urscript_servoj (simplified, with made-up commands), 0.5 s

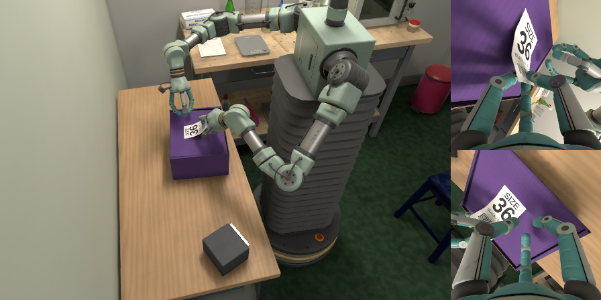R joints 79 26 -86 73 -100 82 -80, 576 -61 1018, -6 46 -89, 13 -88 -46, 28, tips 0 -22 147, 19 11 147, -18 11 146. L joints 37 33 -50 120 -154 72 29, 494 15 1014, 43 -65 -62, 81 -2 59, 0, tips 0 9 146, 5 -3 145, -6 -3 146. Torso joints 493. Base. Camera 563 1059 1941, -10 -68 -72, -99 15 -1
right: servoj([1.3779, 0.4617, -1.5066, 1.2821, -1.7470, 1.4256, -1.3915])
right: rq_move(206)
right: set_thumb([0.000, -0.022, 0.147])
right: set_index([0.019, 0.011, 0.147])
right: set_middle([-0.018, 0.011, 0.146])
left: servoj([0.6441, 0.5716, -0.8762, 2.0901, -2.6799, 1.2489, 0.5112])
left: rq_move(255)
left: set_thumb([0.000, 0.009, 0.146])
left: set_index([0.005, -0.003, 0.145])
left: set_middle([-0.006, -0.003, 0.146])
set_torso([0.493])
set_base([0.000, 0.000, 0.0000])

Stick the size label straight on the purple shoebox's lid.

right: servoj([1.3667, 0.4048, -1.5082, 1.3064, -1.7768, 1.3925, -1.2974])
right: set_middle([-0.019, 0.011, 0.147])
left: servoj([0.6370, 0.5749, -0.8908, 2.0910, -2.6965, 1.2329, 0.5336])
left: set_thumb([0.000, -0.002, 0.140])
left: set_index([-0.009, 0.005, 0.136])
left: set_middle([0.008, 0.005, 0.137])
set_torso([0.492])
set_base([0.000, 0.000, 0.0003])
